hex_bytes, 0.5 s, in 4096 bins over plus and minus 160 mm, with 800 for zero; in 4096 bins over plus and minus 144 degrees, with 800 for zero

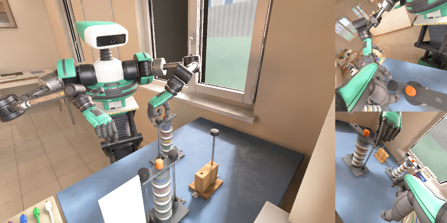R -262 368 586, 0 100 -1, 89 -1 -46, 49, tips 15 3 124, 15 90 125, 6 44 75, -10 40 66, -22 39 59. L -54 328 658, -1 100 1, 99 1 13, 26, tips 14 -18 125, 15 -75 125, 7 -43 74, -10 -40 65, -22 -40 58. Base. Camera 583, -2 41 91, 100 5 0

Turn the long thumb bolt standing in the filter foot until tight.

8008008008008008007E48008008008008008008008008008008008008008008007F480A8048008007F8D3D7FF78C80080086780080080080080080080080A80D80B800800800
